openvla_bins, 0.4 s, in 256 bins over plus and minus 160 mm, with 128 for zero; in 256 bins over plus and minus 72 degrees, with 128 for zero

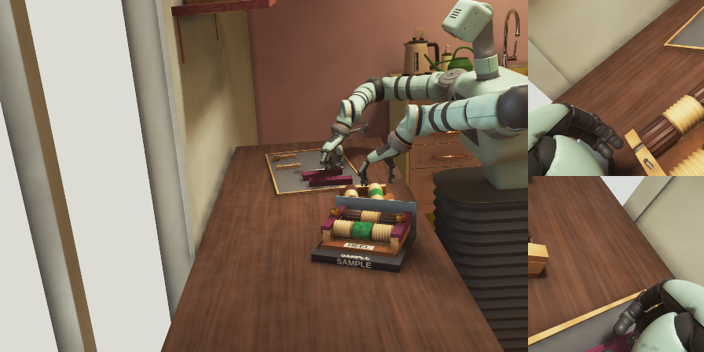R 224 -21 1820, 11 97 20, -87 19 -45, 8, tips 15 25 91, 15 54 91, 5 37 62. L 307 11 1503, 11 86 50, 99 -4 -14, 52, tips 13 -7 105, 18 -71 105, 3 -72 105. Base. Camera 625, -8 -95 -31

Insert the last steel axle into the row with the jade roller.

113 118 175 128 85 118 26 128 128 128 128 128 128 128 128 128 128 128 128 128 128 128 165 128 128 128 128 128 128 128 128 128 128 128 128
